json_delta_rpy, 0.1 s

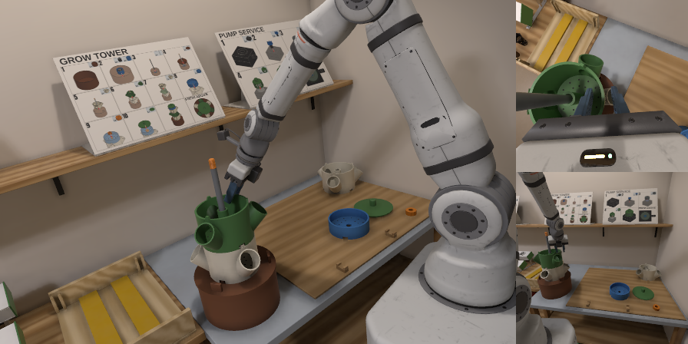R 613 93 305, 49 21 -85, 38 -92 -1, 33. Camera -108 612 698, 71 -61 -36, -69 -71 -16

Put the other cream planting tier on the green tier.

{"arm": {"position": {"x": 2.1, "y": -7.7, "z": 13.2}, "rotation": {"roll": 0.2, "pitch": -0.4, "yaw": -0.4}, "grip": 0.33}}
